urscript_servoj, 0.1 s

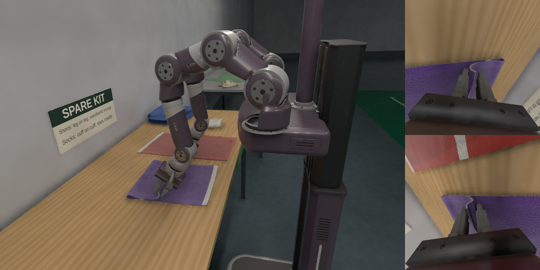R joints -10 52 46 89 0 -41 -80, 462 -122 836, 56 9 -83, -83 3 -55, 21. L joints -9 52 45 94 0 -45 -81, 441 129 839, 55 -9 -83, 83 3 55, 21. Torso joints 830. Base. Camera 55 887 1401, 24 -89 -38, -97 -24 -5
servoj([-0.1658, 0.9107, 0.7978, 1.5545, -0.0001, -0.7212, -1.4006]) # right
rq_move(197) # right
servoj([-0.1572, 0.9062, 0.7857, 1.6478, 0.0000, -0.7923, -1.4064]) # left
rq_move(197) # left
set_torso([0.830])
set_base([0.000, 0.000, 0.0000])

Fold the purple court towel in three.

servoj([-0.1714, 0.8879, 0.8034, 1.5819, 0.0077, -0.7066, -1.4021]) # right
rq_move(174) # right
servoj([-0.1610, 0.8830, 0.7932, 1.6777, 0.0037, -0.7854, -1.4059]) # left
rq_move(158) # left
